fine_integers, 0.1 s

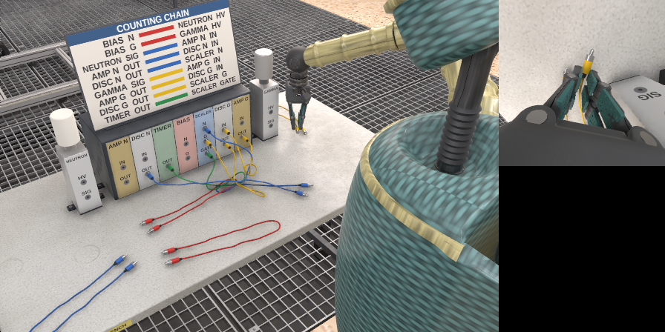R 801 -474 54, -4 5 -100, 67 75 1, 12. Camera -209 644 961, 61 -53 -59, -67 -74 -3
80112,-47444,5402,-10978,-28801,-468,1162

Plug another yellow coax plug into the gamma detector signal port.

77435,-46685,6631,-16371,-26086,-676,594
